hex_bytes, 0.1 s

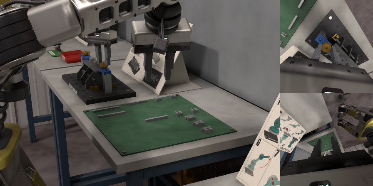R 27 267 925, -7 92 40, -99 -1 -16, 30. L -156 437 1709, 0 100 0, -82 0 58, 30. Base. Camera 1395, -1 32 95, 100 4 0

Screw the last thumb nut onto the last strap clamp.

800800800800800800BA48008008008027FFA96FFF800800800
